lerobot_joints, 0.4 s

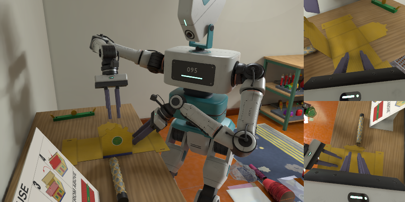R joints 126 61 -113 118 -74 65 6, 457 -196 162, 29 31 -91, 74 -68 0, 24. L joints 48 10 -75 119 -151 75 34, 358 -165 19, 35 -62 -70, -87 -49 0, 44. Torso joints 255. Base. Camera 1148 394 579, -80 -48 -36, -52 86 1
{"right_j1.pos": 125.8, "right_j2.pos": 61.4, "right_j3.pos": -113.2, "right_j4.pos": 117.9, "right_j5.pos": -74.1, "right_j6.pos": 65.4, "right_j7.pos": 6.3, "right_grip.pos": 19, "left_j1.pos": 47.7, "left_j2.pos": 10.1, "left_j3.pos": -75.3, "left_j4.pos": 119.2, "left_j5.pos": -151.3, "left_j6.pos": 74.6, "left_j7.pos": 33.6, "left_grip.pos": 35, "t1.pos": 255.1, "forward.pos": 0.0, "left.pos": 0.0, "turn_left.pos": 0.0}

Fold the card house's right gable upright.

{"right_j1.pos": 127.4, "right_j2.pos": 74.2, "right_j3.pos": -115.1, "right_j4.pos": 125.8, "right_j5.pos": -76.6, "right_j6.pos": 76.5, "right_j7.pos": 2.5, "right_grip.pos": 19, "left_j1.pos": 47.7, "left_j2.pos": 10.1, "left_j3.pos": -75.3, "left_j4.pos": 119.0, "left_j5.pos": -151.1, "left_j6.pos": 74.8, "left_j7.pos": 33.6, "left_grip.pos": 35, "t1.pos": 255.0, "forward.pos": 0.0, "left.pos": 0.0, "turn_left.pos": 0.0}
